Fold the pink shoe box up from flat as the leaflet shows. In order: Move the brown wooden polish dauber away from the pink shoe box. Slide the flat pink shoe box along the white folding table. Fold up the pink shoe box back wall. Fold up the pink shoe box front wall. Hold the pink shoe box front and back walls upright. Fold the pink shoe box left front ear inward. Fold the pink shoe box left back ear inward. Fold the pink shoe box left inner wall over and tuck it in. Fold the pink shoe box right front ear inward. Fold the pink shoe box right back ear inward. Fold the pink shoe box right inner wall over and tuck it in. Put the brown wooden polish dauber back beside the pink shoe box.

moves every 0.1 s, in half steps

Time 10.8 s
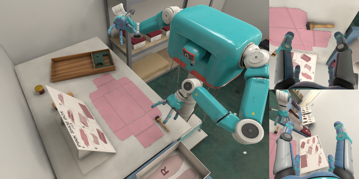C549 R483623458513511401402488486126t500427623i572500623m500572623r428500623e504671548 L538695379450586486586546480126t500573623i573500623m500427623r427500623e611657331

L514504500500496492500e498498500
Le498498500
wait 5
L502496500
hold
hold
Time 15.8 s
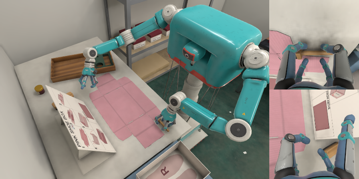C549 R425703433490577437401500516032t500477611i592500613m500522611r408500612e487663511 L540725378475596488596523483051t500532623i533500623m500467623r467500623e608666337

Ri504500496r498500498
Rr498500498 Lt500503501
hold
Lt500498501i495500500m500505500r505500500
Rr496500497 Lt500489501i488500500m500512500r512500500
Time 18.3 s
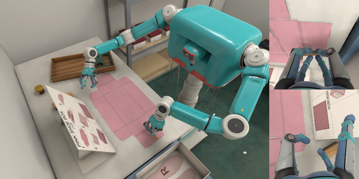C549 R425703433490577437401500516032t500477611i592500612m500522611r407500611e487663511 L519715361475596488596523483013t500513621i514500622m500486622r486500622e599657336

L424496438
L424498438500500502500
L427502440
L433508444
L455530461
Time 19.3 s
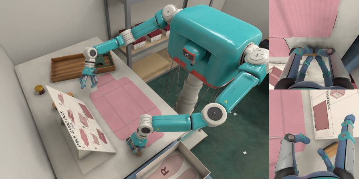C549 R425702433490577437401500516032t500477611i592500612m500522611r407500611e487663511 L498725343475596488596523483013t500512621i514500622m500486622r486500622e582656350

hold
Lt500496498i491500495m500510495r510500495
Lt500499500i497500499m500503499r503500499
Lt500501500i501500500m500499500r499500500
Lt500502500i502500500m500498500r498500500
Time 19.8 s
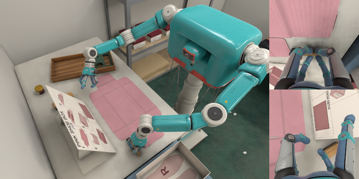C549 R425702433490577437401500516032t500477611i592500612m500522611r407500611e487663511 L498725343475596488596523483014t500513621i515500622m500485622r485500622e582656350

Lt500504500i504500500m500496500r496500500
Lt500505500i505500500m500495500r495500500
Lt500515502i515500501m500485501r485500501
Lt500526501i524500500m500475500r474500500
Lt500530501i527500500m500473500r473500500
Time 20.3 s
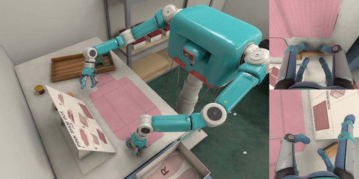C549 R425702433490577437401500516032t500477611i592500612m500522611r407500611e487663511 L498725344475596488596523483050t500530621i533500623m500467623r466500623e582656350

Lt500536499i525500500m500476500r476500500
L504504500500500500500t500533498i516500500
L506506500t500529498
Lt500523498i503500500
Lt500518498
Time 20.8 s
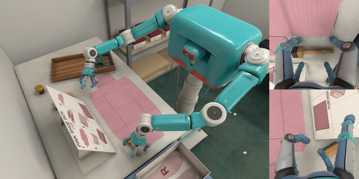C549 R425702433490577437401500516032t500477611i592500612m500522611r407500611e487663511 L497724344475596488596523483099t500561621i553500623m500448623r448500623e582655350

Lt500512499
Lt500508499
L508508498t500505500
L508478500500500504500t500503501
L506448500496500508500t500500501e523480463
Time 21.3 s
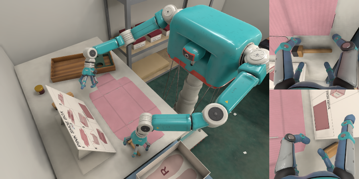C549 R425703433490577437401500516032t500477611i592500612m500522611r407500611e487663511 L498720344475596487596523483105t500567621i553500623m500448623r448500623e582655349

L500446502488498514500t500490502
R502498504 L500468506482496516500t500488501
R504516504 L498484506480498518500t500491501
R506534504 L498494504480498520500t500495500
R508542506 L500516504484498516500
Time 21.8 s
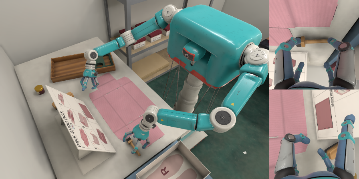C549 R425708434490577437401500516032t500477611i592500612m500522611r407500611e488665511 L497715344460587472591536480093t500554623i553500623m500448623r448500623e588654343

R506540506 L500534506488498510500t500499500
R504534504500502500500 L502536504
R502526502 L502526500
R502512500 L502512500
Rr498500498
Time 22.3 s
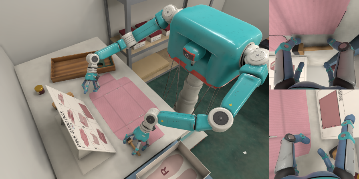C549 R426715434489577437401500517032t500477611i592500612m500522611r407500611e490668510 L497721344457584468590537479091t500552623i553500623m500448623r448500623e588658345

hold
Rr497500497
R504502502
R514498500 L510502508
R526496497r496500496 L518500514
R534496503 L528500517
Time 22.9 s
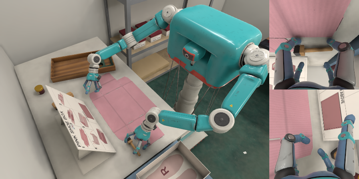C549 R429715434489577437401500517032t500477611i592500612m500522611r407500611e491669512 L499721346457585468590537479090t500551623i552500623m500448623r448500623e590658344

R538496511r495500495 L538500517t500503500
R546498515498498500500 L552500519500498500500i502500500
R554498517r494500494 L563500523e541506475
R560498519500498500500 L569500526500498500500e543506475
R565498522r494500494 L573500528t500503500
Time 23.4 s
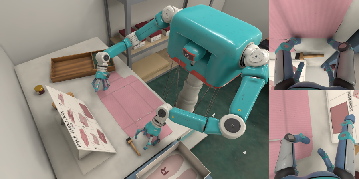C549 R443715438490577437401499515032t500477611i592500612m500522611r405500610e497675524 L514721352457584467590538480091t500552623i553500623m500448623r448500623e599660338

R561498525498498498500r494500494 L567500530500498498500
R551496525r494500493 L557500531
R533498521500498500500r494500493 L541500523500498500500
R520494512 L526494517
R508470496504494500500r495500494 L506466518504500498500
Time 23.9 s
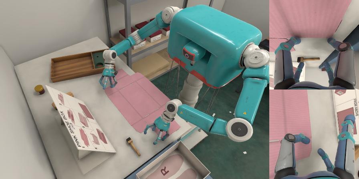C549 R454714443491577437401500514032t500477611i592500612m500522611r402500606e502678534 L525720359458585467591538481093t500554623i554500623m500448623r448500623e607663336

R502450482510486502500r498500497 L493440526506500496500i499500500
R509466468518480504500r501500500 L485452552512502496500t500499500
R523496457524476503500 L484478578520504494500e460500521
R529508455524474501500 L484490586522504491500
R527508455524472503500r498500498 L486494588522502491500t500499500
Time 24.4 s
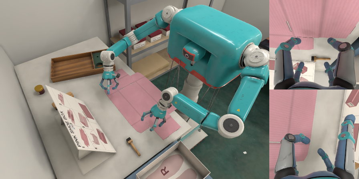C549 R458710433501588452400497492032t500477611i592500612m500522611r405500610e494672523 L521712377463591482592535484093t500554623i553500623m500448623r448500623e598661339

R529508453524472503500 L486494588522502491500
R529508453524474503500 L486494588522504491500
R529510455526474503500 L484494586522504493500
R529510455526472503500 L484494588522504493500
R529508453524472503500 L486494588522504491500
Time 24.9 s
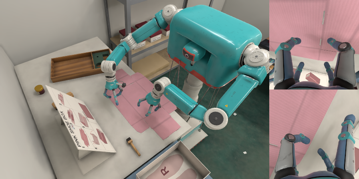C549 R466714421508597476406499465032t500477611i592500612m500522611r405500610e490666502 L516712402470595503595530488092t500553623i553500623m500448623r448500623e588665351

R529508453524474503500 L486494588522504491500
R529510453524474505500 L486494588522504493500
R529510453524474505500 L484492588522502493500
R529510455524474503500 L484492588522502493500
R527508457522476503500 L486494582520504494500
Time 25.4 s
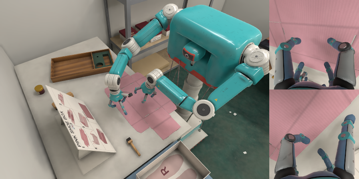C549 R474718408508600501418507444032t500477611i592500612m500522611r405500610e493659478 L512711427477595523596525491092t500553623i553500623m500448623r448500623e580668365

R517504474514484504500 L493496550512502496500
L498496516
R502496502500500500500
hold
R500504502 L504502500
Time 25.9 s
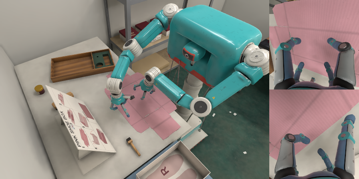C549 R475718406507600505420509440032t500477611i592500612m500522611r405500610e496657471 L511711431479594527597524492092t500553623i553500623m500448623r448500623e578668370

R496534504500502500500 L508518500498502498500
R492560508500504500500 L510536502496504496500e502504504
R494556506 L512546504494504496500
R498534502 L512544506494502496500
R502514502 L510540504
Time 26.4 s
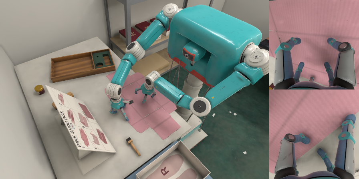C549 R474730407507600505419509442031t500477611i593500611m500522610r405500610e500659468 L514722432482596523597521488092t500553623i553500623m500448623r448500623e579670371

L504530502
Ri504500496m500501501 L500516500
L500510500
hold
Ri505500495 Lr499500501
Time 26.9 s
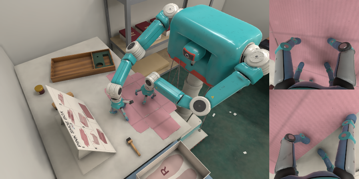C549 R474730407507600505419508442031t500477611i593500611m500522610r405500610e500660468 L514724432482596522597520488092t500553623i553500623m500448623r448500622e579671373

R504502504m500501502
R522502515498500502500i505500495 L500512500r499500502
R539500529498500504500m500501502
R531496525504500496500i503500497m500501502 L500514500
R512492514514500484500i502500498
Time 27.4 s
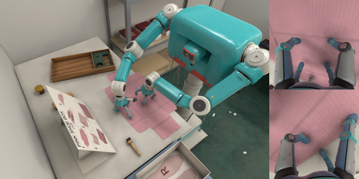C549 R479729411507600505419509441040t500477611i595500610m500530614r405500610e498664476 L514724432482596521597520488092t500553623i553500623m500448623r448500623e579671373

R506488506517500476500i501500499m500493499 Lr498500502
R504480506517500476500m500490497 Lt500499501
R508468508512502486500i502500498m500487496
R512458510506504494500m500485494 Lr497500502
R520454514504504496500i502500498m500483493r498500498e479496529
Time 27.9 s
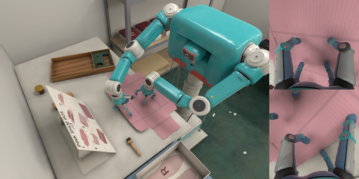C549 R480721412520597514420525445042t500477611i594500611m500533615r405500610e498658469 L514724432483596521597520489093t500554623i553500623m500448623r449500623e579671373

R528450517502504498500m500481492 Lr496500501
R539448523504502496500m500479490 L500514498t500498500
R547452531i502500498m500478490 Lr495500501
R557464539506500492500m500480491e481510544 Lr494500501
R551474539506500490500m500495499e477494541
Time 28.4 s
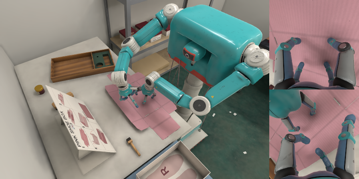C549 R491709419523596517420528447022t500477611i592500612m500512605r405500610e492659480 L514724432482596521597520488092t500553623i553500623m500448623r449500623e579671373

R512482516i502500498m500507504e480476512 Lt500498500r494500501
R470490491m500510505e492470484
R436502494500500500500i502500498m500508504 Lr493500501
R418514512500500502500i505500496 Lt500498500
R415528528 Lr492500500
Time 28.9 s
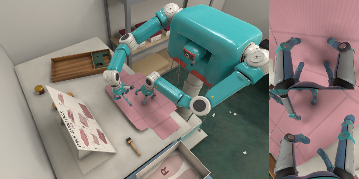C549 R478710421524595518421530447031t500477611i593500612m500522611r405500610e489653480 L514724432482596521597521488091t500552623i553500623m500448623r449500623e579671373

R419538534498500502500 Lr491500500
R429546536 L500514498506502500500
R445548537
R479536533502500498500 Lr491500500
R513518528504500494500
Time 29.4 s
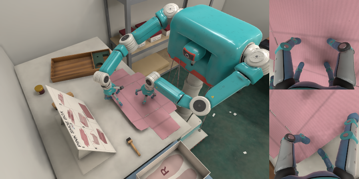C549 R465721431525595518421531447032t500477611i596500609m500522611r405500610e490654480 L514724432482596521597521488091t500552623i553500623m500448623r448500623e579671373

R529486525500502496500 Lt500501500r490500500
R537456527494506498500
R543450531484510498500
R549458537476514499500e485514612
R555472539472516495500 Lr489500500
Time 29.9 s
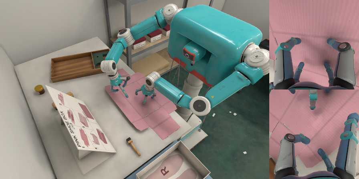C549 R477711439527596502417525450032t500477611i596500609m500522611r405500610e485658503 L514724432482596521597521488091t500552623i553500623m500448623r448500623e579671373

R557486539470514491500
R557500539472512487500
R551510537474508485500 Lt500502500
R541514529484504488500
R525510521494502496500 Lr489500500
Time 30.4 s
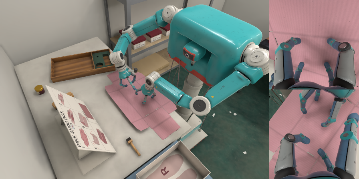C549 R491713448535591480415522452032t500477611i596500609m500522611r405500610e491666527 L514724432482596521597521488091t500552623i553500623m500448623r448500623e579671373

R500476516492496506500 Lr489500500
R482444518488490512500
R482454512492492510500 Lr488500500
R492482504 Lt500502500
hold
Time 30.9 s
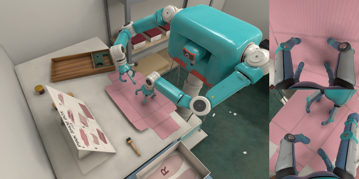C549 R489705451530592476416513447032t500477611i596500609m500522611r405500610e490662534 L514724432482596521597521488091t500552623i553500623m500448623r448500623e579671373

hold
hold
Lt500502500
R498500498
R496502498
Lr488500500
